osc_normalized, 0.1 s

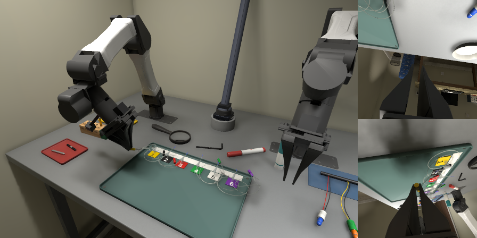R 387 -169 70, -20 59 -78, -98 -20 9, 7. L 361 257 120, 61 -9 -78, 12 99 -1, 14. Camera 751 217 422, -77 -44 -46, -49 87 -1

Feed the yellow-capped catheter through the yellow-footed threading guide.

[-0.007, -0.001, -0.006, -0.001, 0.007, 0.000, 0.83, 0.000, 0.000, 0.000, 0.000, 0.000, 0.000, 0.63]
